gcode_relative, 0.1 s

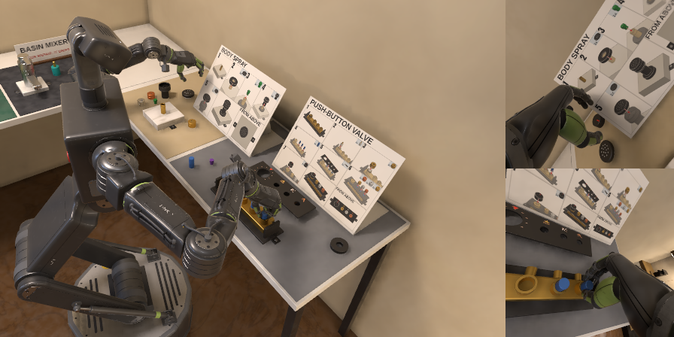R 455 -255 71, 0 -1 -100, 99 -14 0, 12, tips 14 33 124, 24 60 125, 5 60 125, -10 43 56, -22 42 51. L 416 481 164, 31 22 -93, -95 4 -31, 56, tips 15 -11 124, 24 -82 125, 6 -83 125, -10 -40 66, -22 -39 60. Base. Camera 37 -1032 1037, 32 68 -66, 93 -36 8

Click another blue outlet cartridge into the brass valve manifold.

T1 G91 G1 X0.0 Y0.0 Z0.0 A0.0 B0.0 C0.0 S18.0
T1 M100 (thumb) -0.1 -2.6 0.2
T1 M100 (index) 0.0 2.5 0.1
T1 M100 (middle) 0.0 2.4 0.1
T2 G91 G1 X0.0 Y0.0 Z0.0 A0.0 B0.0 C0.0 S56.2
